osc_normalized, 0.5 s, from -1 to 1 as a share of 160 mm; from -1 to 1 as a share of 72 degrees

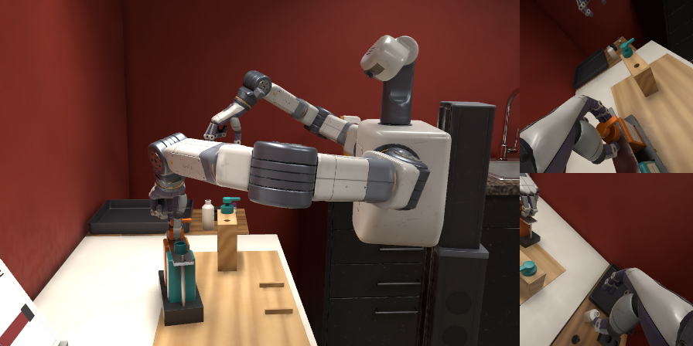R 518 -265 1089, 0 0 -100, 93 37 0, 52, tips 15 13 125, 24 80 126, 7 80 125, -10 40 66, -22 39 59. L 546 168 961, 0 0 -100, -37 93 0, 40, tips 15 -17 124, 24 -72 125, 7 -72 125, -10 -40 66, -21 -39 59. Base. Camera 233 1191 1317, 12 -97 -20, -99 -12 2

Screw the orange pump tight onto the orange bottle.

[0.000, 0.000, 0.000, 0.000, 0.000, 0.000, -0.08, 0.000, 0.000, 0.000, 0.000, 0.000, 0.000, 0.000, 0.000, 0.000, 0.000, 0.000, 0.000, 0.000, 0.000, 0.000, -0.004, 0.001, -0.001, 0.000, 0.000, 0.000, 0.34, 0.000, 0.000, 0.000, 0.000, 0.057, 0.000, 0.000, 0.048, 0.000, 0.000, 0.000, 0.000, 0.000, 0.000, 0.000, 0.000, 0.000, 0.000]
